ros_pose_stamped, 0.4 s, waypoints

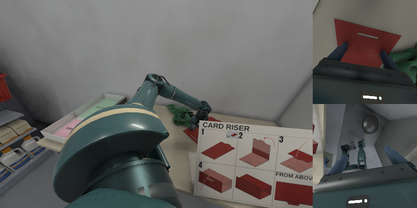R 335 -248 327, 0 0 -100, 0 -100 0, 110. L 487 427 18, 11 2 -99, -17 99 0, 96. Base. Head 69 31. Camera 62 84 532, 31 80 -52, 93 -36 0
right_pose: {position: {x: 0.3346, y: -0.2477, z: 0.3274}, orientation: {x: 1.000, y: 0.000, z: 0.000, w: 0.000}}
right_gripper: {position: 0.1100}
left_pose: {position: {x: 0.4865, y: 0.4268, z: 0.0175}, orientation: {x: -0.085, y: 0.995, z: 0.003, w: 0.056}}
left_gripper: {position: 0.0964}
base: {forward: 0.0000, left: 0.0000, turn_left: 0.000}
head: {pan: 1.200, tilt: 0.549}

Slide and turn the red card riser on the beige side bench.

left_pose: {position: {x: 0.4865, y: 0.4268, z: 0.0095}, orientation: {x: -0.085, y: 0.995, z: 0.003, w: 0.056}}
